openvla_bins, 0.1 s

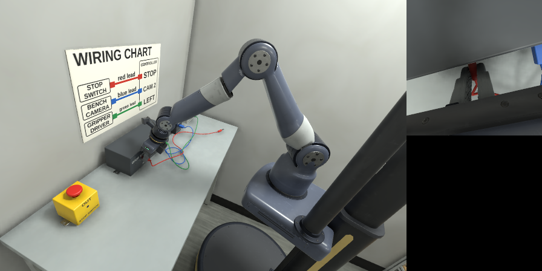R -233 92 764, -49 66 56, 34 -45 83, 12. Base. Camera 576, 18 -83 -53

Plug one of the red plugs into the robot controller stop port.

127 128 128 130 128 128 62 128 128 128
